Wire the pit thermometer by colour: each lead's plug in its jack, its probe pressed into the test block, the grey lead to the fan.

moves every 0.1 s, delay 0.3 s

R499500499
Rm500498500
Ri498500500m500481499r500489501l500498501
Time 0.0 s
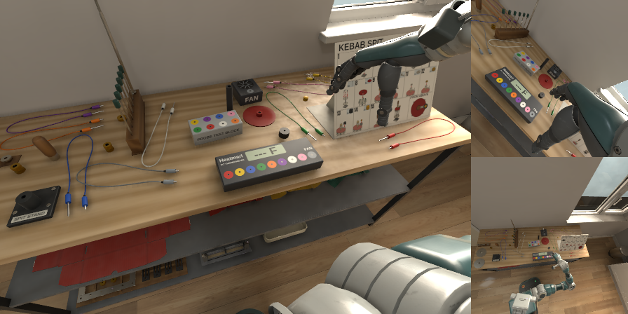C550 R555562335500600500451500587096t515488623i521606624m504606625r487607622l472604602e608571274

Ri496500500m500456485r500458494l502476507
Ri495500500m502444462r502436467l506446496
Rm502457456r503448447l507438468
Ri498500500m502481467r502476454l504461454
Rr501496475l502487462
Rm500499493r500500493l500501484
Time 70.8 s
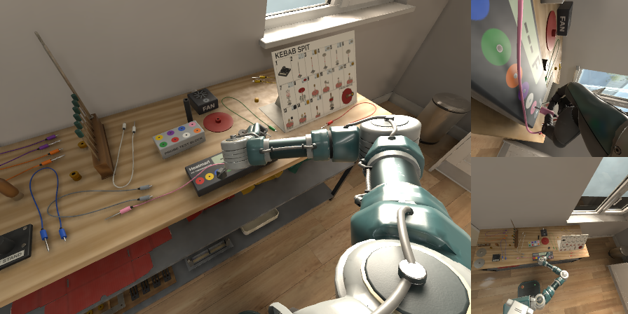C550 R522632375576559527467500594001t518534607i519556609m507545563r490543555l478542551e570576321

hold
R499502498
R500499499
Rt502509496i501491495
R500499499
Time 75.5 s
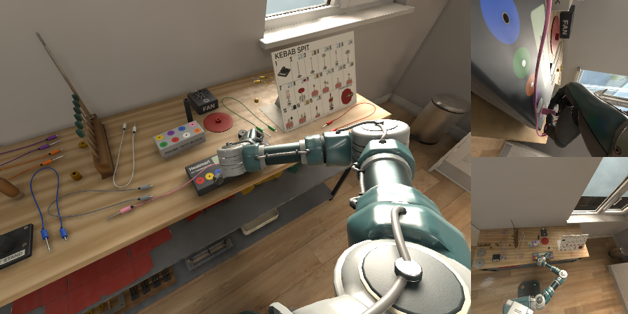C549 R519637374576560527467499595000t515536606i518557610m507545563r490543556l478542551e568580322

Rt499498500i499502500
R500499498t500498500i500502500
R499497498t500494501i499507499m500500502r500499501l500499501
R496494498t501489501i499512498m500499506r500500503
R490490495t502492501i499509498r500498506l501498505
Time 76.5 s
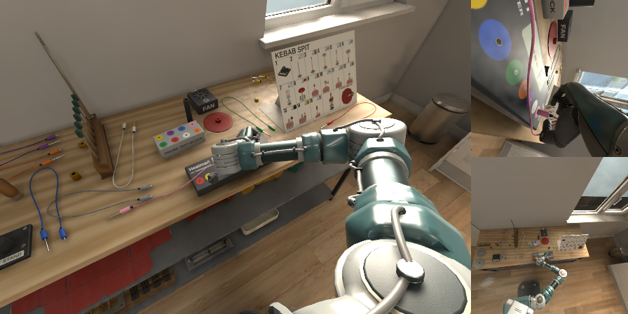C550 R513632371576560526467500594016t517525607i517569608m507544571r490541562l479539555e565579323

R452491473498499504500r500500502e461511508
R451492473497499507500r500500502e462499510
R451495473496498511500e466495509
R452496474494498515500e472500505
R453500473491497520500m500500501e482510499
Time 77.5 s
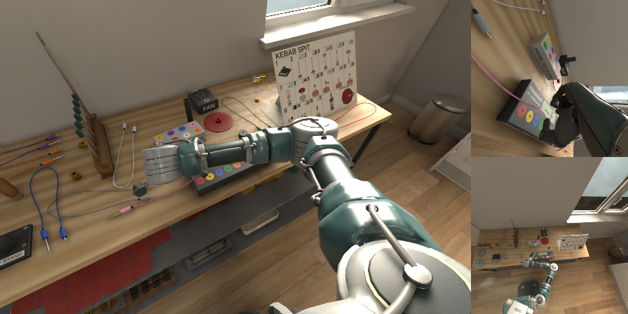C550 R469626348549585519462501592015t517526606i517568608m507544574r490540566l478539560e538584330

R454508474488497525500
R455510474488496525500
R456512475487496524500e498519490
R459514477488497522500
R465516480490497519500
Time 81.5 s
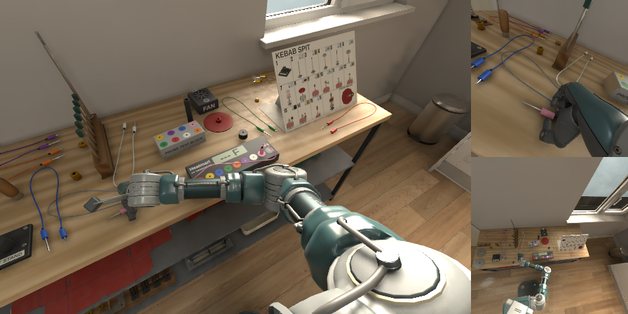C550 R413649326471594482447500584015t517526606i517568607m507544575r490540566l478539560e525608317

hold
hold
hold
hold
hold
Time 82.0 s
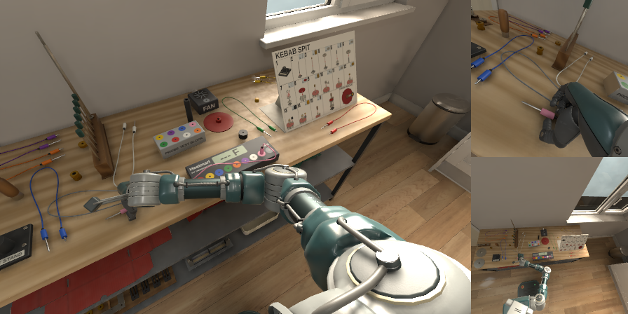C550 R413649326471594482447500584015t517526607i517568608m507544575r490540566l478539560e525608317

hold
R499499499
R498497500500499501500
R497497502i499501501
R496498504
Ri500500499
Ri500500499
hold
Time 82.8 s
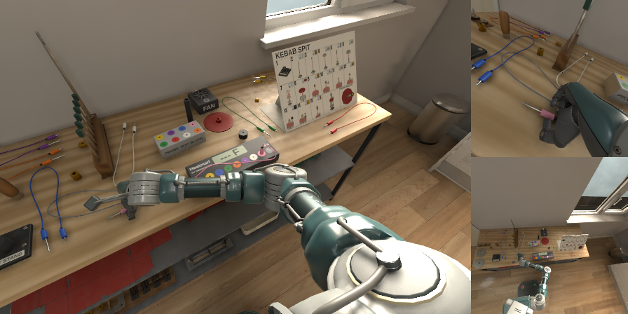C550 R413648327471594481446500584015t517526607i517568608m507544575r490540566l478539560e525608317

hold
hold
hold
R499501499
R499502499
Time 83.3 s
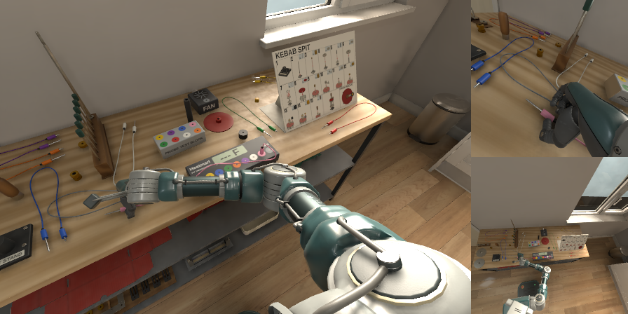C550 R412648327471594481446500584015t517526607i517568607m507544575r490540566l478539560e524608317

R500504499
R500505499
R500507499500501499500
R500499499500500499500
Ri500500501
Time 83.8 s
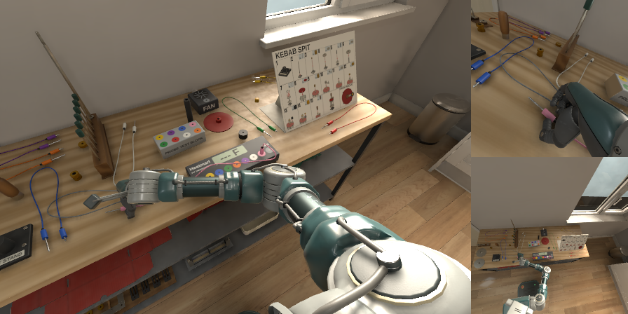C550 R412649327470594481446499584015t517526607i517568607m507544575r490540566l478539560e524608317

hold
hold
hold
hold
R500501498
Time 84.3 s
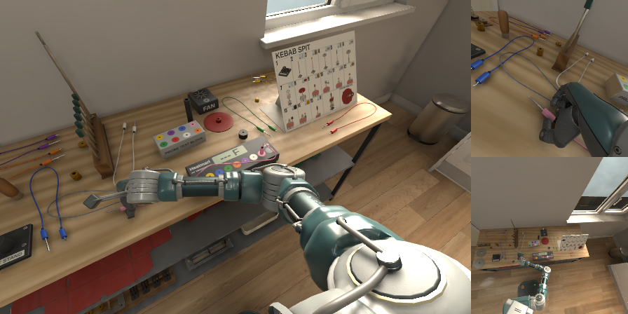C550 R412649327471594481446500584015t517526607i517568608m507544575r490540566l478539560e524608317

hold
hold
hold
Ri500499500
Ri500499499
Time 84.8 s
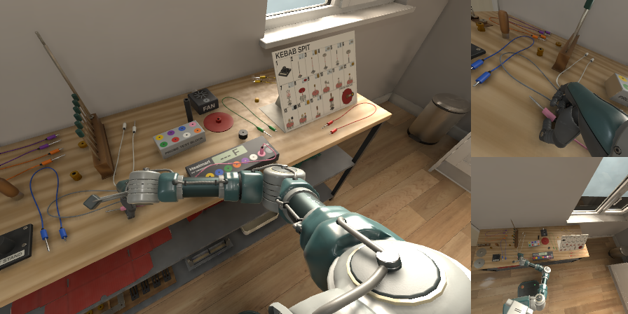C550 R412649327471594481446500584015t517526607i517569608m507544575r490540566l478539560e524608317

R499501500
R499501501500501500500
R498501502
R497501503
R497501504t500501500
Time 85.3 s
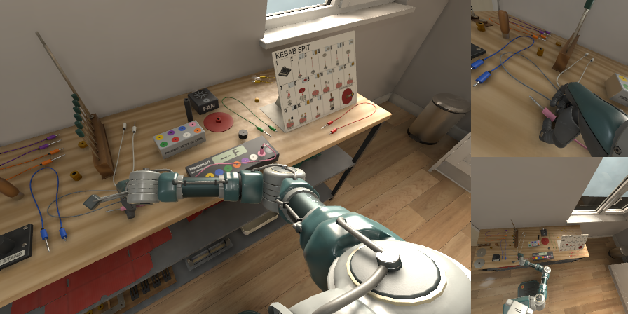C550 R412649327471594481446500584015t517525607i517568607m507544575r490540566l478539560e524608317

R497501504i500500501
R497501504
R496501504
R496502505i499502501
R496503504
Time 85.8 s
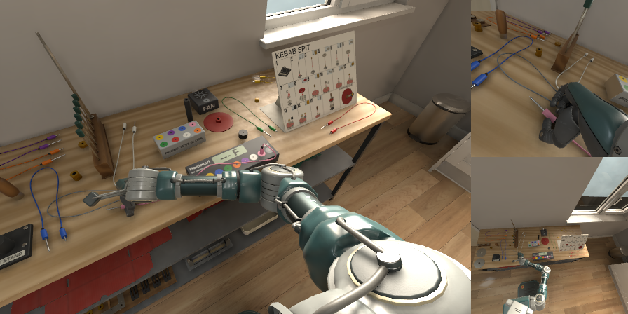C550 R411649329471594481446500584014t518526606i517567607m507544575r490540566l478539560e523608317

R497504503t499500500i499503501
R501499498
Ri499504502
hold
hold
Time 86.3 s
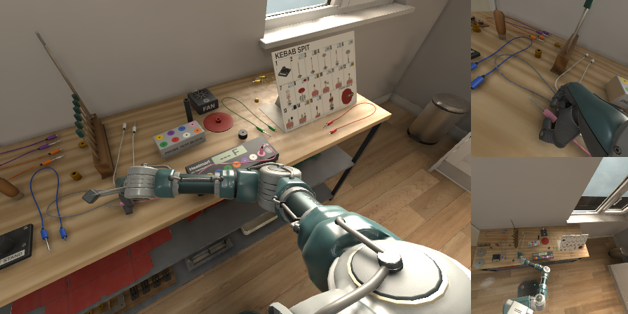C550 R410649331471594481446500584014t517526606i517567607m507544575r490540566l478539560e521608317

hold
hold
hold
hold
R499500500t501504500i501496500
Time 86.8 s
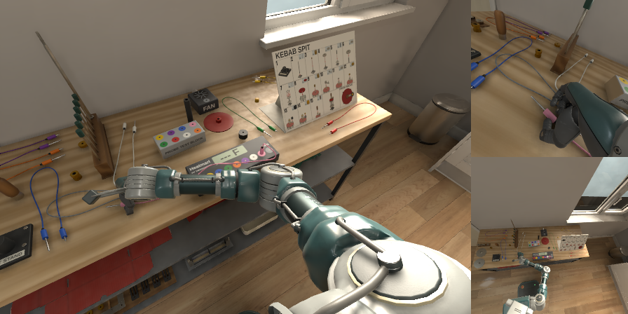C550 R410649330471594482446500584015t517526606i517569608m507544575r490540566l478539560e522608317

Rt501505500i501495500
Ri501495500
Ri500495500
Ri500495500
Rt500501500i501495500
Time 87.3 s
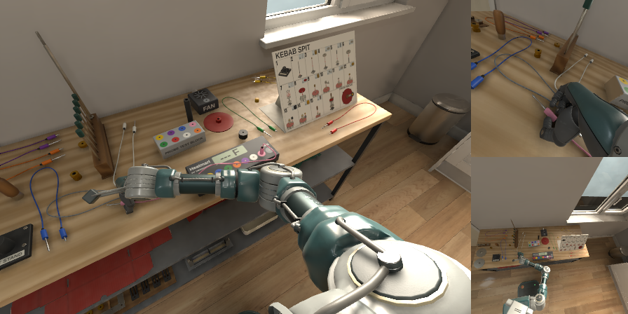C550 R410649331471594482446500584010t518529606i518565608m507544575r490540566l478539560e522608317

Rt500502500i501495500
Rt500503500i501495500
Rt500500499i500498499
Rt501507497i501492496m500500498r500501498l501501498
R500501499t501513493i502487492m500500497r500500497
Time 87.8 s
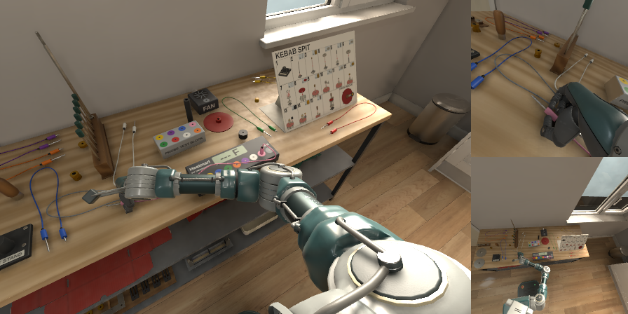C550 R410649330471594482446500584005t518532606i519559608m507544575r490540566l478539560e522608317

Rt502516492i503486491m500500497l501501497
Ri503486492m500500497r500500497
R500501499m500500497r500500497l500500498
Rm500500497r500500497l500500498
Rt502514493m500500497r500500497l500500498
